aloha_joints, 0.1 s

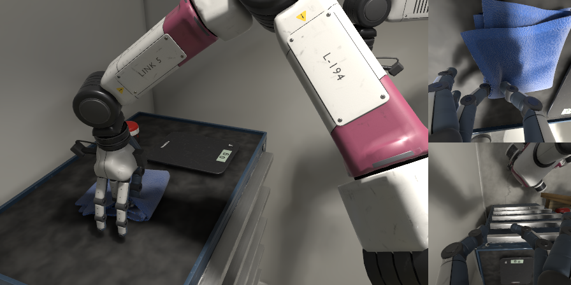R joints 128 22 79 97 -61 -88 -66, 489 -50 1113, 0 0 -100, -73 68 0, 40, tips 0 -30 145, 23 102 129, 0 28 146, -23 102 129. L joints 141 1 -44 97 50 -56 71, 524 458 1004, 13 -12 -98, 72 -66 18, 1, tips 0 9 146, 23 -81 144, 0 -9 148, -23 -80 144. Torso joints 197. Camera -31 522 1425, 80 -36 -48, -41 -91 0
[2.464, 0.014, -0.764, 1.688, 0.867, -0.978, 1.246, 0.00, 0.000, 0.009, 0.146, 0.023, -0.081, 0.144, 0.000, -0.009, 0.148, -0.023, -0.080, 0.144, 2.229, 0.385, 1.371, 1.695, -1.069, -1.531, -1.145, 0.31, 0.000, -0.030, 0.145, 0.023, 0.102, 0.129, 0.000, 0.028, 0.146, -0.023, 0.102, 0.129, 0.197]

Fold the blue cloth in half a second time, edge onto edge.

[2.466, 0.015, -0.761, 1.704, 0.869, -0.966, 1.237, 0.00, 0.000, -0.003, 0.140, 0.023, -0.078, 0.145, 0.000, 0.010, 0.140, -0.023, -0.077, 0.145, 2.229, 0.385, 1.371, 1.696, -1.069, -1.531, -1.145, 0.32, 0.000, -0.030, 0.145, 0.023, 0.102, 0.129, 0.000, 0.028, 0.146, -0.023, 0.102, 0.130, 0.197]
